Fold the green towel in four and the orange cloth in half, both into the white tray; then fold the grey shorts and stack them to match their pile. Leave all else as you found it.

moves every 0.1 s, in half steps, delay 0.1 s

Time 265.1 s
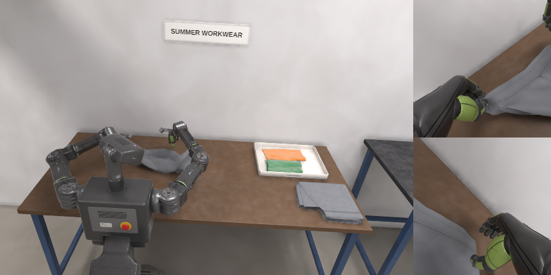C531 R460773660493600502471496596051t515514624i521580625m504579626r488580621l472582609e507738570 L385765640500598517501517402000t520450620i522440627m504450623r488450621l473448610e321742570

R499532485500490500500e509522498
R501530488500490500500e509518496
R500528492
R499522496
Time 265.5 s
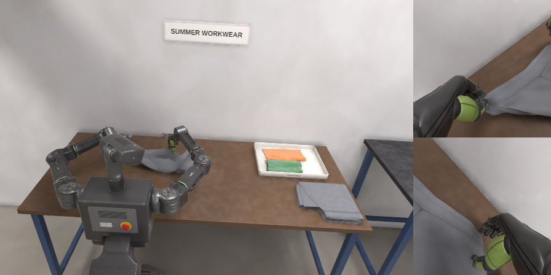C531 R460780658493600501465497593051t515514624i521580625m504580626r488581621l472582609e510742569 L385765640500598517501517402000t520450620i522440627m504450623r488450621l473448610e321742570

R499522496500498500500
R499520496
R499516496501500502500
R501512496
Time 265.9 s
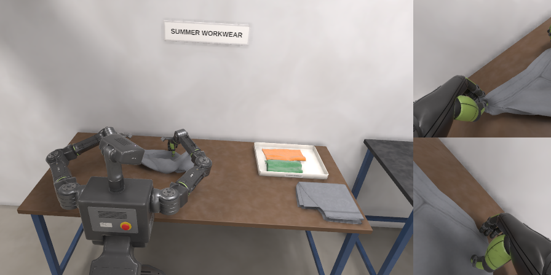C531 R460784657492600501464496593051t515514624i521580625m504580626r488581621l472582609e510745568 L385765640500598517501517402000t520450620i522440627m504450623r488450621l473448610e321742570

R501508496
R500504498
hold
Rt500499500
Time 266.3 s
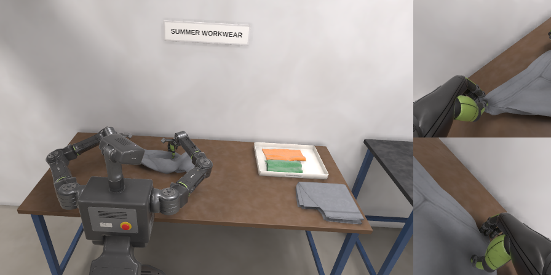C531 R460786657492600501464496593051t515514624i521580625m504580626r488581621l472582609e511745568 L385765640500598517501517402000t520450620i522440627m504450623r488450621l473448610e321742570

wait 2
R500500498
R500502498t500501500i500499500m500499500r500495500l500496500
Rr500499500l500499500
R500504498r500496500l500497500
Rt500514498i500493499m500496499r500495500l500496500
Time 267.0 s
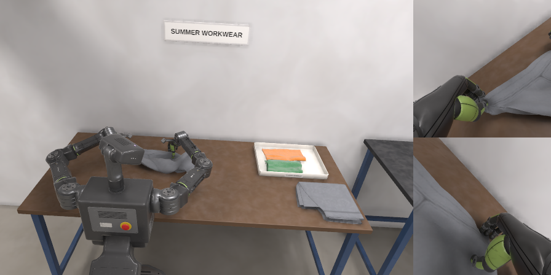C531 R460786657492600501464496593050t515514624i521579626m504580626r488579621l472580609e511746568 L385765640500598517501517402000t520450620i522440627m504450623r488450621l473448610e321742570

Rt502529494i500485498m500492498
Rt504541486i499478495m500488497r500496500l500496500
R499500498502500500500t504534487i499480495m500487498r500495500l500495500
R499498498t501517494m500490499r500492500l500492500
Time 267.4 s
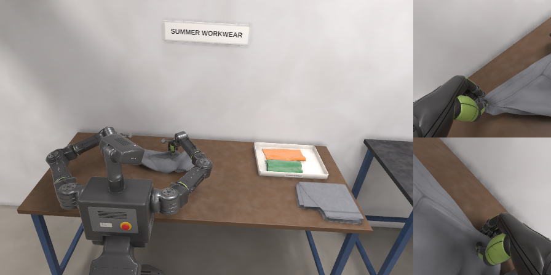C531 R460787657492600502464495593003t518547616i520563623m504567623r488572621l472574609e511746568 L385765640500598517501517402000t520450620i522440627m504450623r488450621l473448610e321742570

Rt500502501i500492499r500492500l500492500
Rt499496503i500494500m500497501r500493500l500493500
R500500498t499495503i500495500r500495500l500495500
Rt499493503i500498500m500500501r500498500l500498500
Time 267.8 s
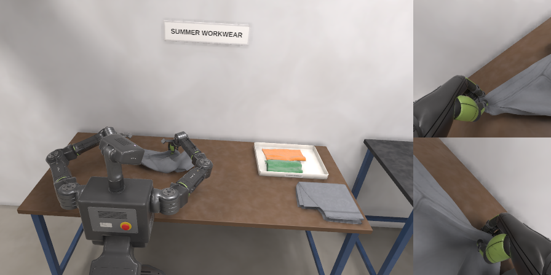C531 R460787657491600502464495593004t517544620i520561624m504563624r488563621l472565609e511746568 L385765640500598517501517402000t520450620i522440627m504450623r488450621l473448610e321742570

Rt498487504i501504501m500503501
Rt498485504i501504501m500501501r500503500l501502500
Rt499492503i501500501m500499501r499500500l501500500
Rt500508498i500495499m500499500r500497500l500497500
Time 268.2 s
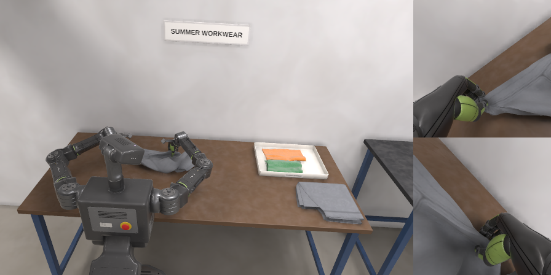C531 R460787657491600502464495593017t515532623i521564625m504564625r487564621l473565609e511746568 L385765640500598517501517402000t520450620i522440627m504450623r488450621l473448610e321742570

R500502498502500500500t502524491i499487496m500495498 L500498498
Rt504536482i499481492m500491496r500496500l500497500
Rt504529484i499483493m500491497l500498500
hold
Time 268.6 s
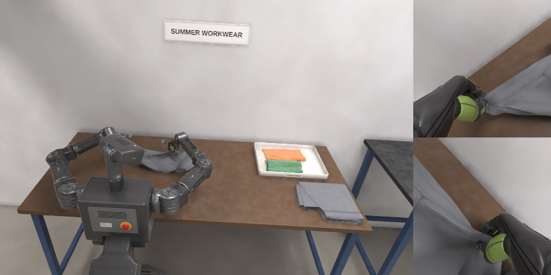C531 R460787657491600503464494593000t516544620i521559624m504560623r487559621l472561609e511746568 L385765640500598517501517402000t520450620i522440627m504450623r488450621l473448610e321742570

Rt504526485i498482493m501492498r500499500l500498500
Rt504527485i499481492m501492497r500498500l500498500
Ri499480492m500491497r500498500l500498500
Rt504528485r500498500l500498500
Rt504528484
Ri500478491m501491497r500498500l500498500
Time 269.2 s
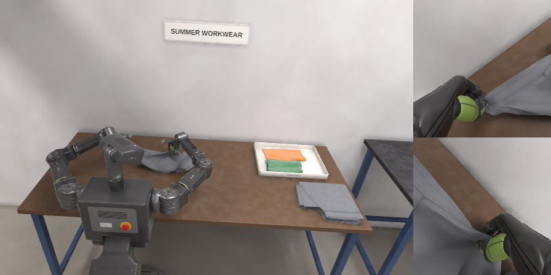C531 R460787657491600503464494593000t515546621i519560625m503559624r487556621l472558609e512746568 L385765639500598517501517402000t520450620i522440627m504450623r488450621l473448610e321742570

Rt505528483m501490496
Ri503477490
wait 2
R501496496 L500496498
R503490495502502499500 L502492500
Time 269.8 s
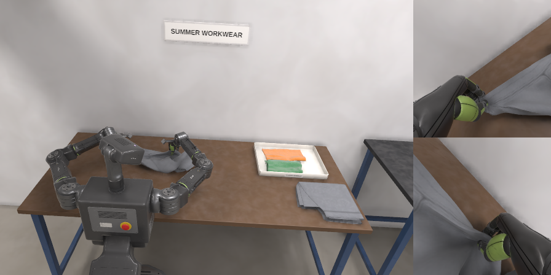C531 R460787657491600503464494593000t515546621i516561625m503558624r487555622l472556609e512746567 L385765640500598517501517402000t520450620i522440627m504450623r488450621l473448610e321742570

R503484495502504499500 L504488501
R503478495502506500500 L506486499502502500500
R504474493504506501500 L506484499
R506468493504506499500 L508480502
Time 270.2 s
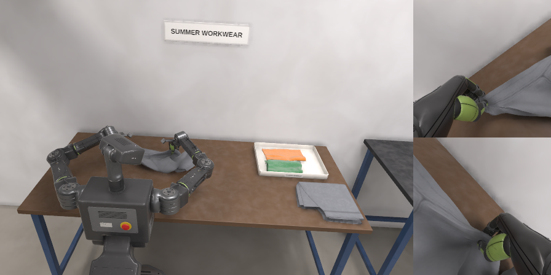C531 R461784656492600505467493594000t515546621i516561625m503558624r487555621l472556609e514745566 L386763640500598518501518402000t520450620i522440627m504450623r488450621l473448610e322741571

R506464491504506499500 L508478502502500500500
R506462491504506501500 L508476502502502500500
R507458489504508501500 L507470504502502499500
R507452489504508499500e510474494 L507466504502502499500e507494504
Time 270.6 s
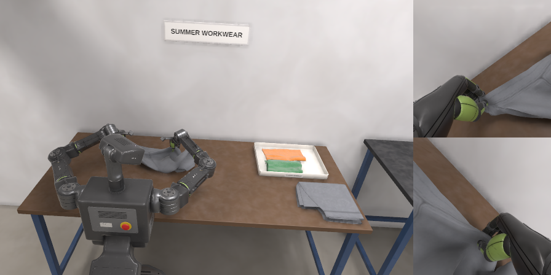C531 R462777655492599508471490595000t515546621i516561625m503558624r487555621l472556609e516742565 L388758641500598519500519402000t520450620i522440627m504450623r488450621l473448610e324739572

R507448487504506499500 L510464502e515484508
R509446486504508499500 L510464502502500500500e511474505
R509446486506510499500 L509460504506502501500e511478505
R509438486510510500500 L509456504508502500500
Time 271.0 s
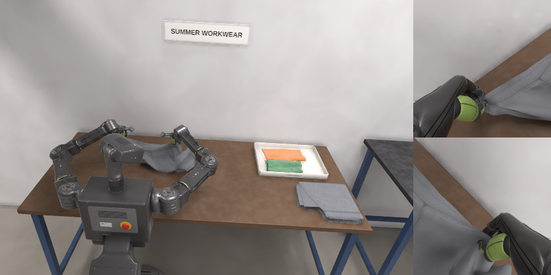C531 R464767653493599512477487596000t515546621i516561625m503558624r487555621l472556609e519736563 L390751642500598521499521402000t520450620i522440627m504450623r488450621l473448610e327735573

R510434484510510500500 L507452504508502500500
R510432482511512498500 L507448504510502500500
R510426482513512499500 L507444504510500500500
R513424480513512499500 L507440504511500498500
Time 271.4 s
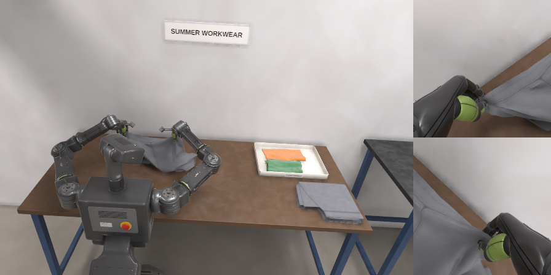C531 R466753650495598521485479597000t515546621i516561625m503558624r487555621l472556609e522731560 L392741644501596527497527404000t520450620i522440627m504450623r488450621l473448610e329731574

R515424481512512501500e509468486 L510438502509502498500
R513420480512512501500e508464485 L507436504508502500500
R513420480513510499500 L507436504510500500500
R511422480511510498500 L507436504510500500500
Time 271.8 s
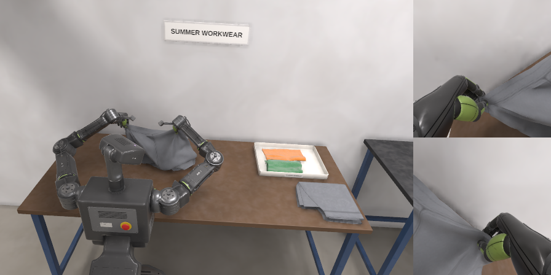C531 R470736647497595530493470595000t515546620i516561625m503558624r487555621l472556609e523724557 L394728646501594533497533406000t520450620i522440627m504450623r488450621l473448610e333725574

R513424480510510500500 L505438503508502500500e513466497
R510426482510510500500 L505440503508502500500
R510430482508508500500 L503442503508500500500
R508434483508508500500 L504444501506500499500
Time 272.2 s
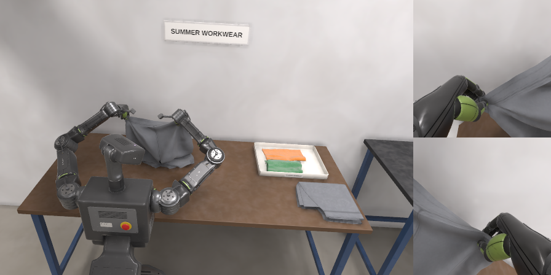C531 R473721644500593538500462593000t515546620i516561625m503558624r487555621l472556609e523718556 L395715647501592539496539408000t520450620i522440627m504450623r488450621l473448610e336718574

R509440486508506500500 L504450501506502499500
R508448485506506499500 L504456501506502499500
R504464491 L502470500
R501484494
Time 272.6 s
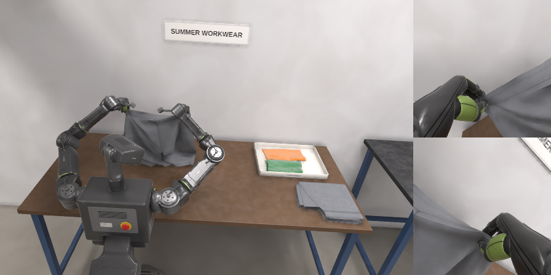C531 R475709641502591542504458591000t515546620i516561625m503558624r487555621l472556609e522714555 L397705648502591542495542409000t520450620i522440627m504450623r488450621l473448610e339714573

Rr500499500
hold
L497496497
hold
